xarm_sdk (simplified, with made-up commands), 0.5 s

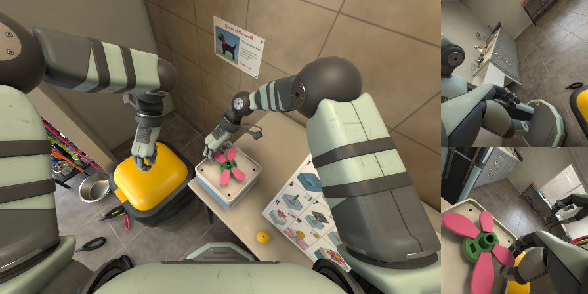R 455 12 139, -1 1 -100, -53 85 2, 25, tips 12 20 105, 20 58 105, 5 57 105, -9 37 47. L 388 200 230, 1 0 -100, 96 -28 1, 34, tips 12 -16 105, 20 -63 105, 6 -63 105, -9 -34 55. Base. Head 0 57. Camera 125 1 701, 54 0 -84, 0 -100 0
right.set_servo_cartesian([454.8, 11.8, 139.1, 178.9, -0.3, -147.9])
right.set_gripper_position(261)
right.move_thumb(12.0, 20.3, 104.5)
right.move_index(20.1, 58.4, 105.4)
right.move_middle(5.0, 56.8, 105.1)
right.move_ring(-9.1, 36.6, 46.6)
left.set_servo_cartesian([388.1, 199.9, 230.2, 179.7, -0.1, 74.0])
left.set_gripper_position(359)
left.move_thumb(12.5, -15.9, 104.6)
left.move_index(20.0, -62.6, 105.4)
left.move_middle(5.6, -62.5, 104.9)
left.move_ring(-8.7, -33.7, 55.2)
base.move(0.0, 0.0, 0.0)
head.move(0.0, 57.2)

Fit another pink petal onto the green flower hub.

right.set_servo_cartesian([454.9, 11.8, 139.1, 178.9, -0.3, -147.8])
right.set_gripper_position(344)
right.move_thumb(11.8, 15.0, 104.5)
right.move_index(20.0, 63.6, 105.5)
right.move_middle(5.0, 62.0, 105.2)
left.set_servo_cartesian([388.1, 199.9, 230.1, 179.7, -0.2, 74.0])
left.move_thumb(12.4, -16.0, 104.6)
left.move_index(20.0, -62.7, 105.4)
left.move_middle(5.6, -61.9, 104.9)
left.move_ring(-8.7, -33.7, 55.3)
base.move(-0.1, 0.0, 0.0)
head.move(-0.2, 57.1)
